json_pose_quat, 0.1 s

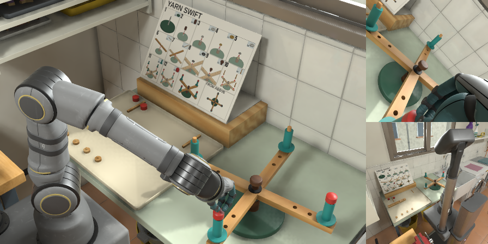R 295 -281 204, 1 0 -100, 100 -1 1, 0, tips 14 36 101, 18 46 103, 3 48 104. Base. Camera -265 -717 991, 57 56 -61, 70 -72 0
{"arm": {"position": [0.295, -0.281, 0.204], "rotation": [0.002, 0.711, 0.703, 0.003], "gripper": 0.000, "thumb": [0.014, 0.036, 0.101], "index": [0.018, 0.046, 0.103], "middle": [0.003, 0.048, 0.104]}, "base": [0.000, 0.000, 0.000]}

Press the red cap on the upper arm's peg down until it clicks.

{"arm": {"position": [0.290, -0.282, 0.191], "rotation": [0.020, 0.710, 0.703, 0.030], "thumb": [0.015, 0.044, 0.098], "index": [0.017, 0.041, 0.102], "middle": [0.003, 0.045, 0.103]}}
